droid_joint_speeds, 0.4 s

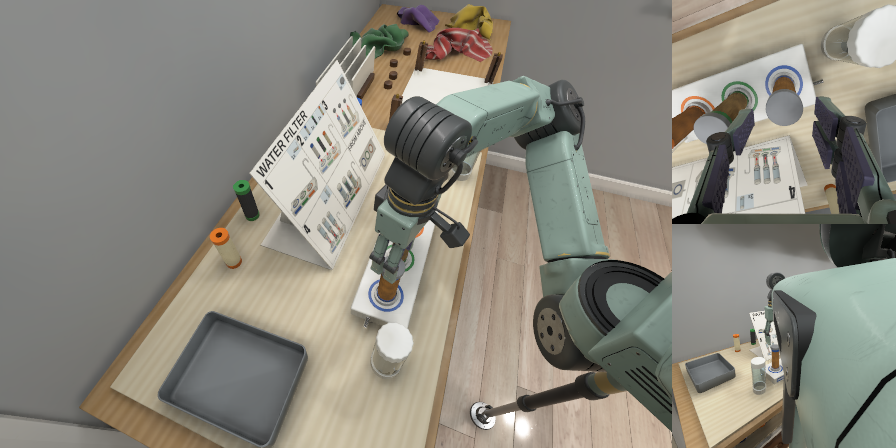R joints 36 111 -53 122 -51 107 -98, 482 167 211, 0 0 -100, -29 96 0, 60. Torso joints 613. Base. Camera 299 396 685, 50 -31 -81, -55 -84 -2

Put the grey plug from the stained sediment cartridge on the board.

[0.01, -0.10, -0.12, 0.16, -0.13, -0.10, 0.03, 0.50, 0.000, 0.000, 0.000, 0.000]
